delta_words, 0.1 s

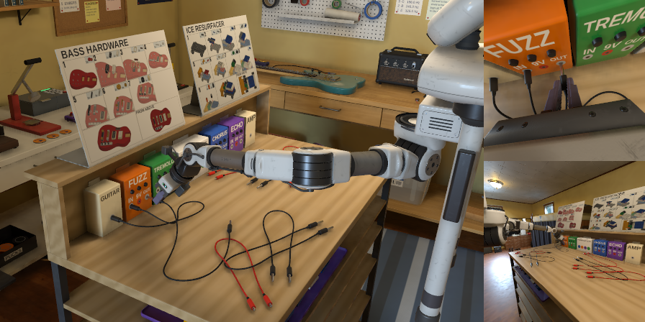R -225 696 1327, -54 79 31, 49 0 87, 12. Base. Camera 1600, 1 39 92, 100 -3 0

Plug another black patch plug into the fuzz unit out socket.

R left 2 away 1 tipaway 0 close 12 B500500500
